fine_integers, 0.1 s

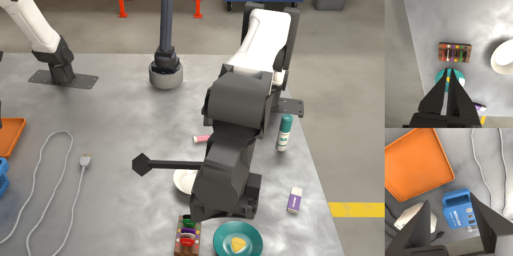R 398 -294 116, -1 0 -100, 2 100 0, 75. L 527 184 95, 5 -4 -100, -100 4 -5, 7. Camera 893 245 618, -74 -14 -66, -19 98 1
39834,-29429,11610,-284,-31318,16,7500,52714,18427,9495,-21712,22624,-963,726

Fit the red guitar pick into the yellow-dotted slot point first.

39833,-29429,11610,-283,-31318,16,7500,53417,17816,8992,-22846,21552,-901,725
